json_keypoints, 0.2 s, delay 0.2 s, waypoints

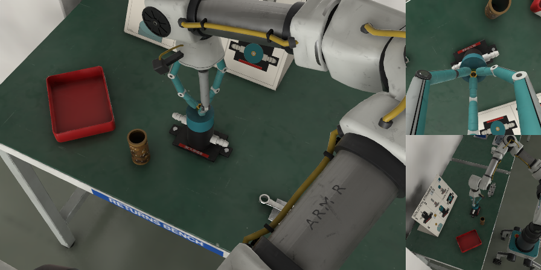R 533 4 126, 1 0 -100, 80 60 0, 8, tips 0 -11 199, 9 6 199, -8 4 200. Base. Camera 39 -253 845, 50 26 -83, 45 -89 0
{"arm": {"points": [532.5, 4.7, 245.6, 521.8, -4.0, 125.5, 544.4, 12.8, 125.6], "thumb": [0.0, -11.2, 198.9], "index": [9.0, 6.4, 198.9], "middle": [-8.0, 4.4, 199.5]}, "base": [0.0, 0.0, 0.000]}

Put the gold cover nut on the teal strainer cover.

{"arm": {"points": [532.0, 3.9, 245.8, 522.3, 3.1, 125.8, 542.3, 3.8, 125.9], "thumb": [0.0, -2.5, 195.7], "index": [-4.8, -1.3, 193.1], "middle": [5.6, -4.3, 193.5]}, "base": [0.0, -0.2, 0.000]}
